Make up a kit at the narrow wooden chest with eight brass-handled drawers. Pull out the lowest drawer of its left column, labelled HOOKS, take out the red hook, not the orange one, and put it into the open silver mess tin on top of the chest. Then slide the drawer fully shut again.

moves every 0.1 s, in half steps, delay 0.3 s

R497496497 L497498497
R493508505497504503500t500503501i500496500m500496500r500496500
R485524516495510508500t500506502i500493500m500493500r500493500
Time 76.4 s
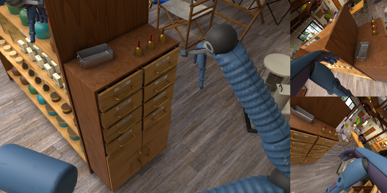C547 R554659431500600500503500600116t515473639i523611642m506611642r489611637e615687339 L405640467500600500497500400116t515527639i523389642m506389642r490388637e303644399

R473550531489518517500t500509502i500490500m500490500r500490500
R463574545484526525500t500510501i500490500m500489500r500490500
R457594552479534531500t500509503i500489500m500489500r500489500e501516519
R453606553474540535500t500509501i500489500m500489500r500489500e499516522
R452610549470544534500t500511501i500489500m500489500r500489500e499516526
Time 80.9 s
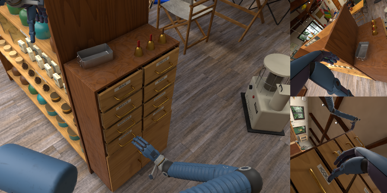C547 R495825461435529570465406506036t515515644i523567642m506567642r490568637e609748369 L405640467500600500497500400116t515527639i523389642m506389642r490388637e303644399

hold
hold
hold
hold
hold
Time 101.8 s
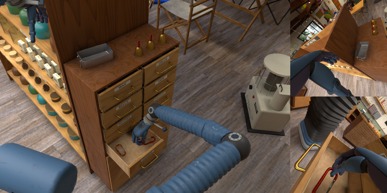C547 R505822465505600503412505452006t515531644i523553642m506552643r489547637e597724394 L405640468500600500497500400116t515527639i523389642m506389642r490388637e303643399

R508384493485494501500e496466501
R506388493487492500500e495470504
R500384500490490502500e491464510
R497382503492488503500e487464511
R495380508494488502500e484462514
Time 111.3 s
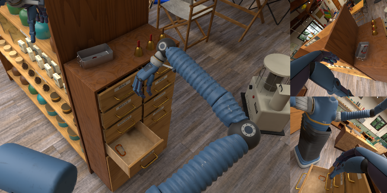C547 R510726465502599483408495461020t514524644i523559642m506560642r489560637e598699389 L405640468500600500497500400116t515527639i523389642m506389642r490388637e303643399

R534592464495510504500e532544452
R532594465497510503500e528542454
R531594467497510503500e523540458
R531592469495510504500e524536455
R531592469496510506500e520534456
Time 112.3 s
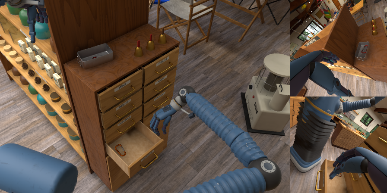C547 R530777447490596475403485479020t514524644i523559642m506560642r489560637e614720361 L405640468500600500497500400116t515527639i523389642m506389642r490388637e303643399

R523596468501510504500
R518596468503512503500
R512598468506514504500
R505600468510516503500e506516475
R499600468513520502500
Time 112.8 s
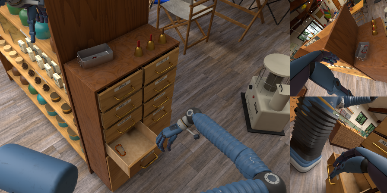C547 R537804439484596475403480488020t514524644i523559642m506560642r489560637e618728352 L405640468500600500497500400116t515527639i523389642m506389642r490388637e303644399

R491598469517522500500
R484594468519524499500
R483584470521524499500
R485562476518520498500t500499500
R489540483514516497500
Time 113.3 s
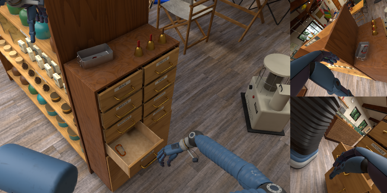C547 R538831431479597487402479502020t514524644i523559642m506560642r489560637e619732343 L405640467500600500497500400116t515527639i523389642m506389642r490388637e303644399

R492518490
hold
R497496499502500499500
hold
hold
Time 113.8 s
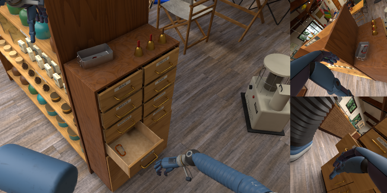C547 R535847427480598502403479515020t514524644i523559642m506560642r489560637e620735337 L405640467500600500497500400116t515527639i523389642m506389642r490388637e303644399

hold
hold
R494496500
hold
hold
hold
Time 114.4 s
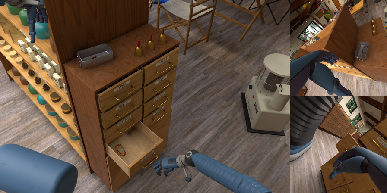C547 R535847427480598503403480515020t514524644i523559642m506560642r489560637e620735336 L405640467500600500497500400116t515527639i523389642m506389642r490388637e303644399

R489494510
R478494521
R470494528e492504541
R466494529500502500500e489504546
R459494539
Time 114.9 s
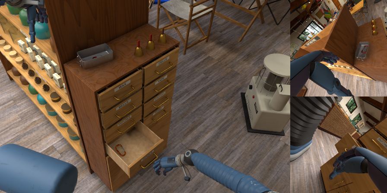C547 R533847429480598503403479514020t514524644i523559642m506560642r489560637e620735338 L405640467500600500497500400116t515527639i523389642m506389642r490388637e303644399

R451496548
R443496559
R438496563
R436496564e469512584
R438496563e465508585
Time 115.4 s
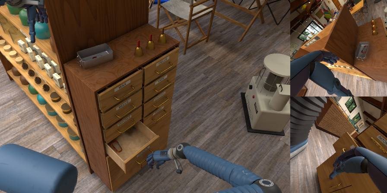C547 R524846438479598503403479515020t514524644i523559642m506560642r490559637e617737350 L405640467500600500497500400116t515527639i523389642m506389642r490388637e303644399

R437496561e464508581
R437496561r500502500e460514578
R442496557e462510571
R448496551
R461496538
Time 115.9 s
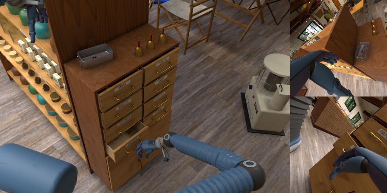C547 R507846456479598503403479515020t514524644i523559642m506560642r490559637e609740371 L405640468500600500497500400116t515527639i523389642m506389642r490388637e303644399

R473496525r500501501
R487496511
hold
R495498504r498507502
Rr498508502
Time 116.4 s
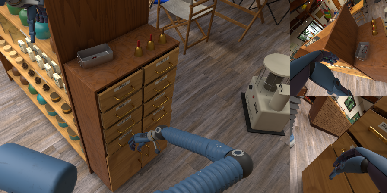C547 R497846467479598503403479515020t514524644i523559642m506560642r491556636e602742384 L405640467500600500497500400116t515527639i523389642m506389642r490388637e303644399

Rr498509502
R503498497r497510503
R515496484r497511503
R532492465t500496500i500503500m500503500r497513502
R550484445t500493500i500507500m500507500r499509500e533484445
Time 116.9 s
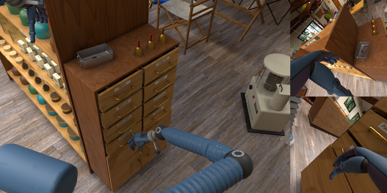C547 R497846467479598504404478515020t514524644i523559642m506560642r491555636e602742384 L405640467500600500497500400116t515527639i523389642m506389642r490388637e303644399

R561472433t500490500i500510500m500510500r501506499e542476427
R566462429t500489500i500511500m500511500r502505499e542478417 L498496494
R563458432t501489499i500511500m500511500r502506499e541476413
R558458436t501489499i500511500m500511500r501508499e534478417
R548464446t500489498i500511500m500510500r500510499
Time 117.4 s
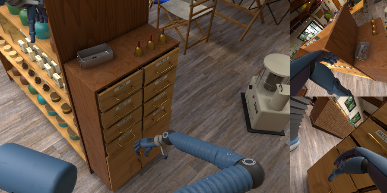C547 R506844457480598504403479515033t514517644i523566642m506566642r488572639e609739373 L405640468500600500497500400116t515527639i523389642m506389642r490388637e303644399

R538470458t500491499m500507500
R522480473t500495499r500504500
hold
hold
hold
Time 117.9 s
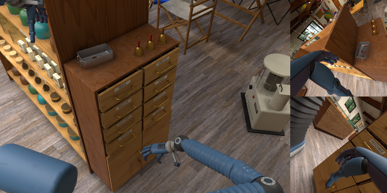C547 R521834441480598504403479515068t515500643i523583642m506583642r490584637e617733351 L404640467500600500497500400116t515527639i523389642m506389642r490388637e302644399

R499496498
hold
L498496494
hold
hold
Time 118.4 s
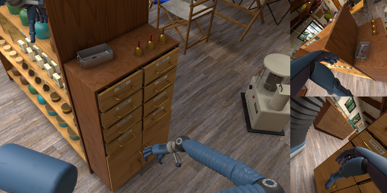C547 R522834440480598503403479515070t515499643i523584642m506584642r490585637e618733349 L405640468500600500497500400116t515527639i523389642m506389642r490388637e303644399

hold
hold
hold
hold
hold
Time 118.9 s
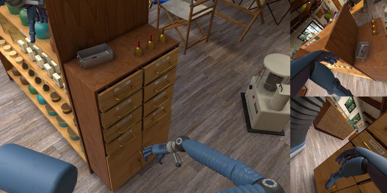C547 R522834440480598503403479515070t515499643i523584642m506584642r490585637e618733349 L405640467500600500497500400116t515527639i523389642m506389642r490388637e303644399

hold
hold
hold
hold
hold
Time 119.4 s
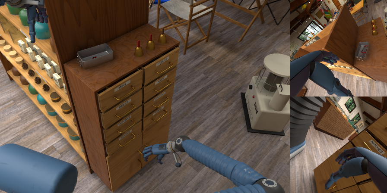C547 R522834440480598503403479515070t515499643i523584642m506584642r490585637e618733349 L405640467500600500497500400116t515527639i523389642m506389642r490388637e303644399

done
